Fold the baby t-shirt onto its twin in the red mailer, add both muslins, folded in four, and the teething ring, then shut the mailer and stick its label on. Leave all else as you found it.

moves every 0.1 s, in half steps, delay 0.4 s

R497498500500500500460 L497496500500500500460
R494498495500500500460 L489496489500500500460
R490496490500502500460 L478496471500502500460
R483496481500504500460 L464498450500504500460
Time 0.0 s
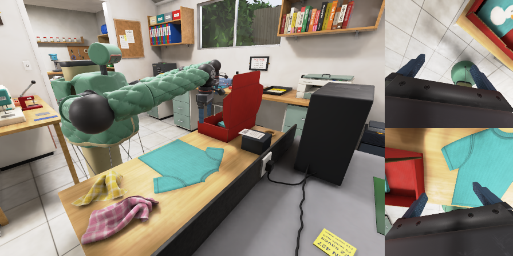C524 R512578457500600500463500407110e421540369 L536578584500600500463500407110e468542689

R475498474500504500460 L451498429500504500460
R471500469500506500470 L442498418500506500470e535472463
R471500469502506499500 L440498415500506500500
R473500468500506500500 L441500419500506500500
R473500468500506500500 L442502418500506500500
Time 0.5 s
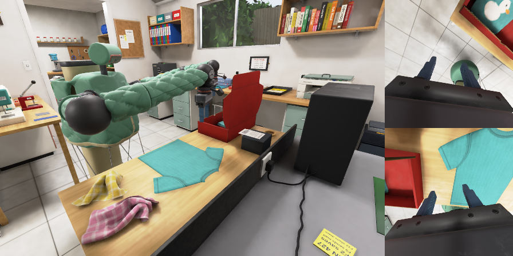C524 R509578454500600500461500408053e420540368 L531578577500600500461500408049e470541687

R473502465500506500500 L440502415500506500500e545468443
R472502463500504500500 L441502417500504500500e544466439
R471502462500504500500 L441500417498504501500e544470436
R470502465500506500500 L442502418498506501500e545472430
R471504462500506500500 L443504415498506501500e546470425
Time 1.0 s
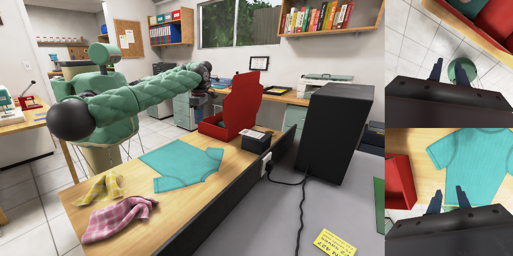C524 R502579446500600500456500410034e411541362 L516579555500600501456501410030e479534677

R471504462500506500500 L442504414500506500500e546470419
R471504459500506500500 L443504415500506500500e546474415
R470504460500506500500 L443504415500506500500e543472412
R470504460500506500500 L445504419500506500500e540476411
R470504460500506500500 L444504417498506501500e538478405
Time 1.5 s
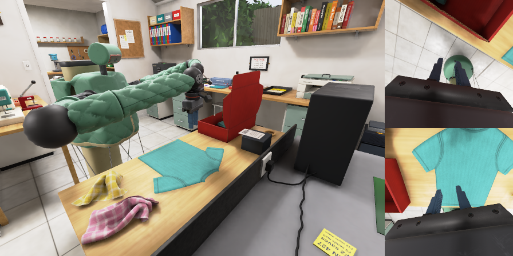C524 R496581436500600500452500412034e402543356 L501581534500600500452500412030e489525661

R470506457500504500500 L444506414498506501500e537480401
R469506453500506500500 L444506414499506498500e535482398
R470508450500506500500 L444508414499506498500e531484393
R470508450500506500500 L446510413498506501500e527488391
R468508449500506500500 L446510413498506501500e523490389
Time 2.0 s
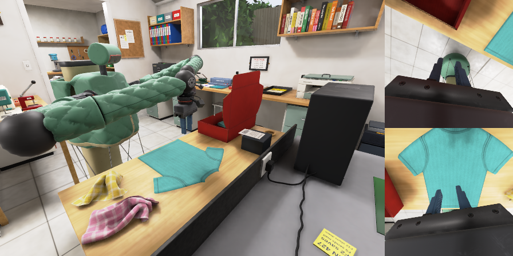C524 R488582426500600500447500415034e391545350 L487582512500600501447500415030e499517639

R469510446500506500500 L447510414500506500500e519494387
R470512445500506500500 L448510416500506500500e515496388
R471512446498506501500 L448514416498506501500e512500390
R471514446498506501500 L448516416497506500500
R474514447500506500500 L451516419499506498500
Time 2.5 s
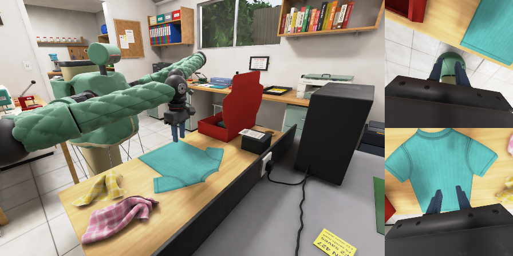C524 R480585412500600500443500418034e377548344 L472586488500600501443501418030e505511611

R474516447499506498500e454512490 L450518418500506500500
R474518449499506498500 L449520420498506501500
R478520454500506500500 L450522425498506501500e493514399
R479522456498506501500 L451524426497506500500e489514400
R478526459498506501500 L453526428499506498500e487518401
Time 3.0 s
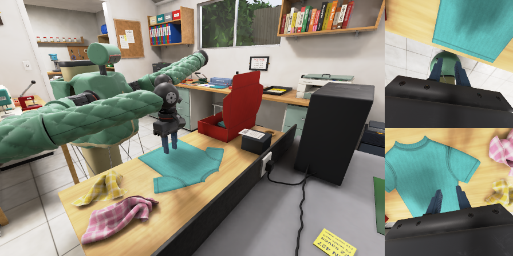C524 R473590397500600501438500421034e363552341 L459590465500600501438501421030e507509582

R482530463500506500500 L452530431500506500500e487526404
R484540467500506500500 L455540434498506501500e487532407
R487552470 L454554437
R487554477500504500500 L461556446499504498500
R491544484 L471546462
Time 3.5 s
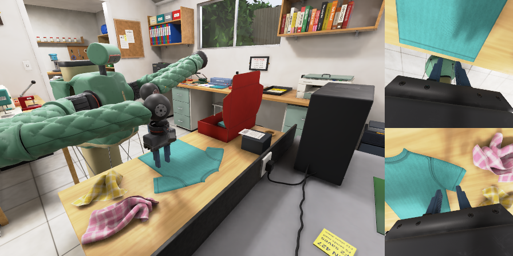C524 R467597384500600500434500425034e352555339 L446597445500600501434501425030e504511555

R495524494499502498500 L481526479498502501500
R497508500
L498498501
hold
L498498501
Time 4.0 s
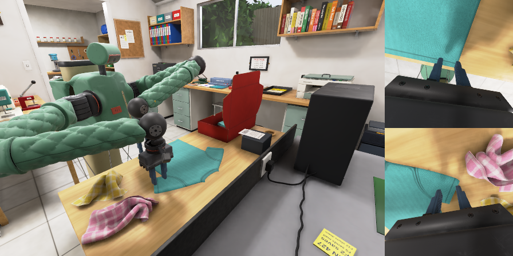C524 R464610377500600501432500427034e345559338 L436610431500600501432501427030e500518534

hold
hold
R500494503 L498496504
hold
hold
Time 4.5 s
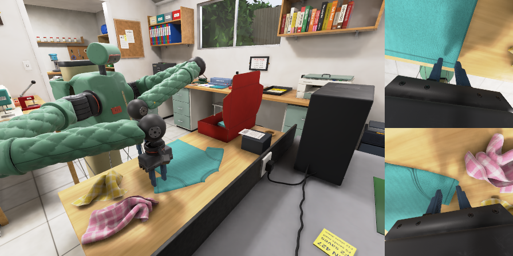C524 R464610377500600500431500427034e344560338 L436611430500600500431500427030e500519533

L500496503
hold
L498498501
R497502502 L498504501
R497510502 L497512500
R496518501 L496518498
R496522501 L494522499
R497520502 L498518501
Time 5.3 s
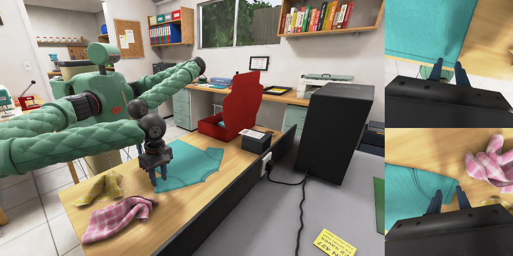C524 R464610377500600500431500427034e345560338 L436611430500600500431500427030e500519533

R498514504 L500514503e497508490
R500510503 L500510503e497508490
R498508501 L498508501e500514490
R498506501 L498506501e501514492
R500504503 L498504501e501514492
